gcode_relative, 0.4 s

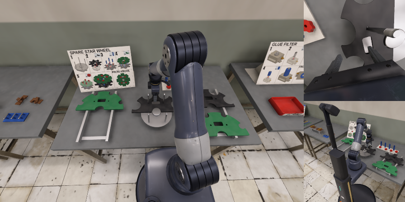R 529 103 83, 0 0 -100, -100 3 0, 83. Base. Head -3 54. Camera 14 150 734, 58 -3 -81, -5 -100 0

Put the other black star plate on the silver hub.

G91 G1 X2.1 Y-12.4 Z85.3
